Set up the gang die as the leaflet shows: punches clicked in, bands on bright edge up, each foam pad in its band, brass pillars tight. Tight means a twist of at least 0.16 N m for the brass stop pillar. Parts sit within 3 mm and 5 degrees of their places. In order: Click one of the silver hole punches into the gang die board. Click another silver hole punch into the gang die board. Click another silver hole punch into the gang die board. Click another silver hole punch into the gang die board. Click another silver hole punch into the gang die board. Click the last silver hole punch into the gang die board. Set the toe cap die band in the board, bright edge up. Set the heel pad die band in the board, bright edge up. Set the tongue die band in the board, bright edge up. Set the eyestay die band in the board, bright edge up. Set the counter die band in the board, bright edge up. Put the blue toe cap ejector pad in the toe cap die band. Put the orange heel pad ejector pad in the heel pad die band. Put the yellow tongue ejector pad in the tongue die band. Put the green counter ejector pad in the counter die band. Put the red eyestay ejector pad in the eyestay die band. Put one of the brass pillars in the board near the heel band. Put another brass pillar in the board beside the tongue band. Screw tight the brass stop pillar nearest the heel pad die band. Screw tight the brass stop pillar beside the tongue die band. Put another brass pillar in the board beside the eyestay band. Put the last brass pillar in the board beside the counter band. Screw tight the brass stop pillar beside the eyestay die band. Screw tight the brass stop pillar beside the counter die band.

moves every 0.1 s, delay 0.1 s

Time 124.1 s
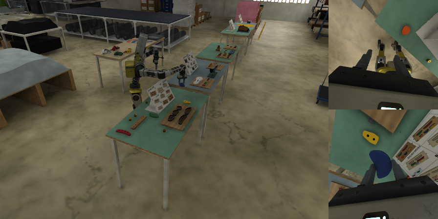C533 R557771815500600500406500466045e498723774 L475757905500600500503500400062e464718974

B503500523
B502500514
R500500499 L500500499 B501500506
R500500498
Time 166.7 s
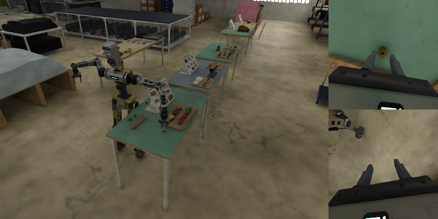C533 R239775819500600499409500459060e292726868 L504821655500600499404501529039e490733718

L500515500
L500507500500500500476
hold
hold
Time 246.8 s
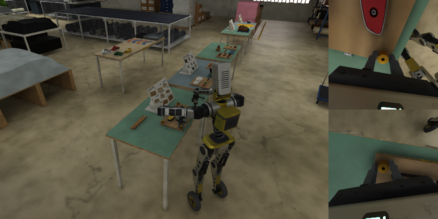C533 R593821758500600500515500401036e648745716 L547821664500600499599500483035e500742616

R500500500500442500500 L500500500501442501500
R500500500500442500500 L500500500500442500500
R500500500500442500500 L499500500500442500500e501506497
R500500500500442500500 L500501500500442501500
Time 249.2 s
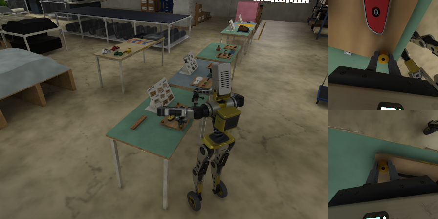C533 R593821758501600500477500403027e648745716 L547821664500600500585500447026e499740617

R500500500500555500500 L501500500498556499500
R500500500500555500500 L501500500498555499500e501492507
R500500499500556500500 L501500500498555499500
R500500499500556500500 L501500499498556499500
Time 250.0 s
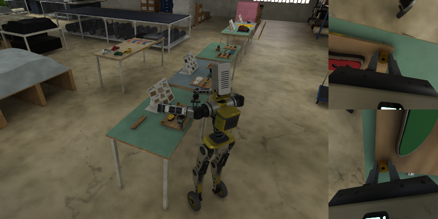C533 R593821758500600500405500532027e648745716 L547821664500600500438500421026e500734620

R500500499500556500500 L501500499498555500500
R500500499500556500500 L501500499498555500500
R500500500500555500500 L501500499498556500500
R500500500500555500500 L500500499498556500500e503490508
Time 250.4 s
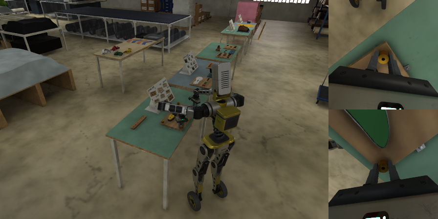C533 R593821758500600500460500592027e648745716 L547821664500600500400500493026e501731622

R500500500500556500500 L500500499499556500500
R500500500500552500500 L500500499499552501500
R500500500500532500500 L500500499499532501500
R500500500500512500500 L500500499499512501500
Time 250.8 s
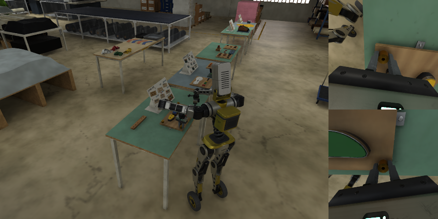C533 R593821758500600500535500594027e649745716 L547822664500600500424500565026e501728624

hold
hold
R500500500500499500514 L500500499499499501515
R500500500500500500509 L500500499499499501509
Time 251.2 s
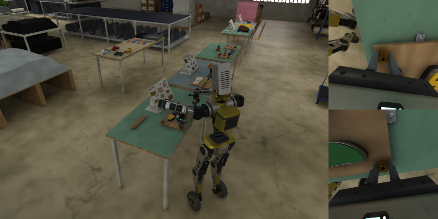C533 R593821758500600500539500592027e649745716 L547822664500600500427500568028e501728625

R500500500500500500500
hold
R500500500500496500500 L500500500500495500500
R500500500500475500500 L500500500500475500500
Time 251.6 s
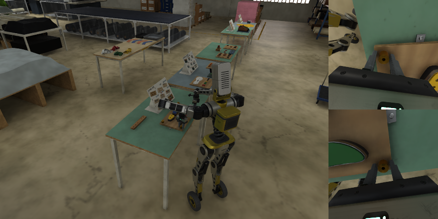C533 R593821758500600500538500592036e649745716 L547822664499600499426500567035e501728625

R500500500500453500500 L500500500500453500500e499504498
R500500500500443500500 L499500500500443501500
R500500500500442500500 L500500501500442501500
R500501500500441500500 L500501500500441501500
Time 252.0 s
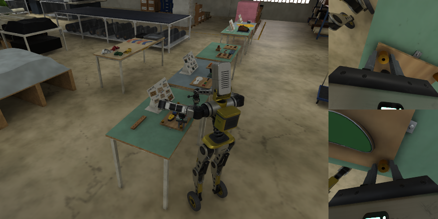C533 R594821758500600499472500596036e648745716 L547821664499600498400499505035e501731623

R499500500500441500500 L500500500501441500500
R500500499500441500500 L500500500501441500500e498506494
R500500500501441500500 L500500500500441500500
R501500501501441500500 L501500500500441501500
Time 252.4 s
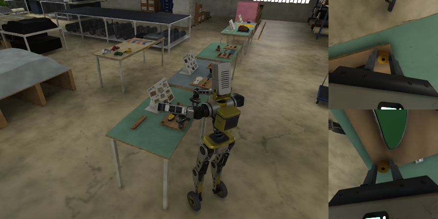C533 R593821758500600499408500539036e648746716 L547822664500600499433499426035e500734621

R500499500500441500500 L500500500500441501500
R500500500500441500500 L500500500500441500500
R500501500500441500500 L500500500500441500500e499505495
R500500500500441500500 L500500500500442501500
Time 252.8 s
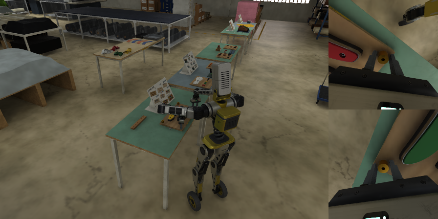C533 R593821758500600500412500453036e648746716 L547822664501600498515498401035e500738619

R500500500500441500500 L500500500501442501500
R500501500500441500500 L500501499501441501500
R500500500500441500500 L500500500500441501500e500505498
R500500500500441500500 L500500501500441500500
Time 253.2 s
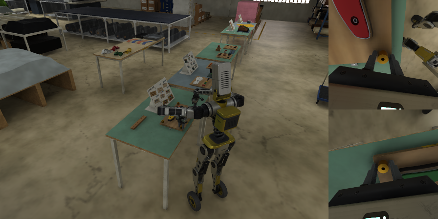C533 R593821758500600500481500402036e648746716 L547822664500600500586500449035e500741617

R500500500500441500500 L500500501500441500500
R500500500500442500500 L500500500500441501500
R500500500500442500500 L500500500500441501500
R500500500500441500500 L500500500501441501500e500506496
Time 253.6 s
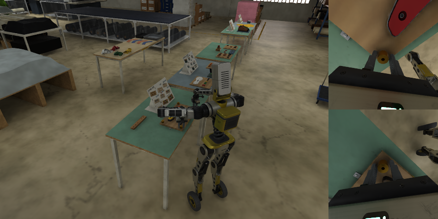C533 R593821758500600500563500423036e649746716 L547822664500600499594500534035e500745615

R500500500500441500500 L500500500500441501500
R500500500500441500500 L500500500500441500500
R500500500500441500500 L500500500500441500500e501507497
R500500500500441500500 L500500500500441501500
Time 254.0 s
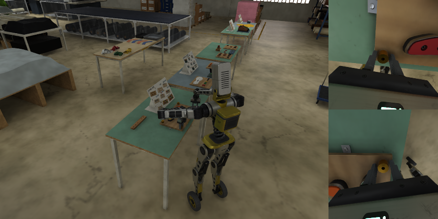C533 R593821758500600500600500500036e649746716 L547822664500600500533501594035e500747613

R500500500500445500500 L500500500500445501500
R500500500500466500500 L500500500500466501500
R500500500500488500465 L500500500500488500465
hold
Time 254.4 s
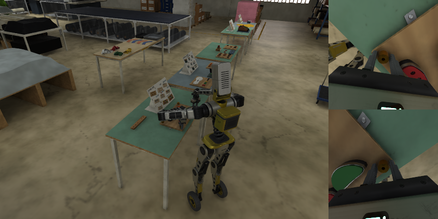C533 R593821758499600500580501560033e649746716 L547822664499600499471500596034e501750613

hold
hold
R500500500500504500500 L500500500500504500500
R500500500500524500500 L500500500500525500500e499495502
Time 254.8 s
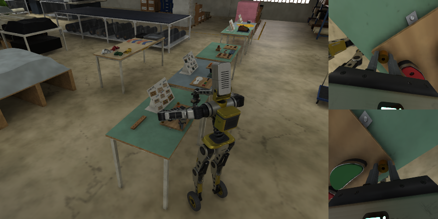C533 R593821758499600500581500558027e649746716 L547822664499600499472501596026e501750613

R500500500500547500500 L500500500500547499500
R500500500500557500500 L500500500500557499500e498490503
R500500500500558500500 L500500500500558499500
R500500500500559500500 L500500500499559499500
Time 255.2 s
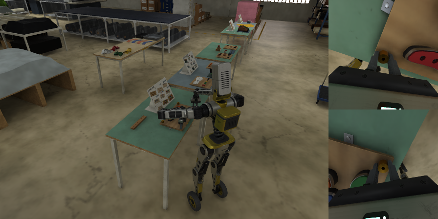C533 R593821758500600500599500485027e649746716 L547822664499600500548501588026e500746614

R500500500500559500500e498496500 L500500500499559499500
R500500500500559500500 L500500500499559499500
R500500500500559500500 L500501500499559499500e499491504
R500500500500559500500 L501500500498559499500
